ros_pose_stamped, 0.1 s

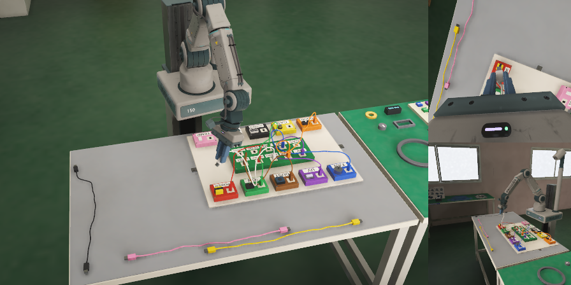R 568 -96 191, 8 -27 -96, -96 -30 0, 15. Base. Camera 1718 -583 1241, -73 29 -62, 37 93 0
pose: {position: {x: 0.5682, y: -0.0956, z: 0.1913}, orientation: {x: 0.796, y: -0.587, z: 0.116, w: 0.086}}
gripper: {position: 0.0155}
base: {forward: 0.0000, left: 0.0000, turn_left: 0.000}

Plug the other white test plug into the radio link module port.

pose: {position: {x: 0.5673, y: -0.0953, z: 0.1918}, orientation: {x: 0.796, y: -0.587, z: 0.119, w: 0.086}}
gripper: {position: 0.0005}
base: {forward: -0.0485, left: 0.0000, turn_left: 0.000}
